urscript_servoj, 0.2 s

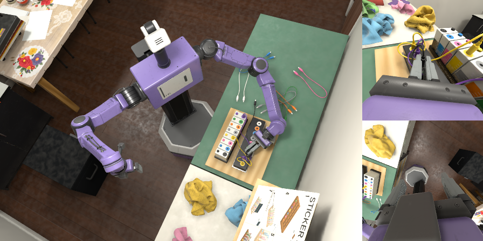R joints 154 66 52 91 -8 -147 101, 438 -420 1210, 0 0 -100, -36 -93 0, 94. L joints 63 45 100 67 130 72 -117, 592 147 895, 6 -93 -37, -100 -6 -2, 12. Torso joints 749. Base. Camera 901 -167 2490, -39 6 -92, 51 84 -17
servoj([2.6943, 1.1581, 0.9040, 1.5853, -0.1314, -2.5592, 1.7615]) # right
rq_move(0) # right
servoj([1.1038, 0.7872, 1.7491, 1.1610, 2.2637, 1.2514, -2.0490]) # left
rq_move(224) # left
set_torso([0.749])
set_base([0.000, 0.000, 0.0000])

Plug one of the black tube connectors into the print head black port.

servoj([2.6772, 1.1449, 0.9106, 1.5691, -0.1370, -2.5501, 1.7493]) # right
servoj([1.1027, 0.7608, 1.7282, 1.1247, 2.2425, 1.2507, -2.0454]) # left
rq_move(255) # left
set_torso([0.748])
set_base([0.000, 0.000, -0.0002])
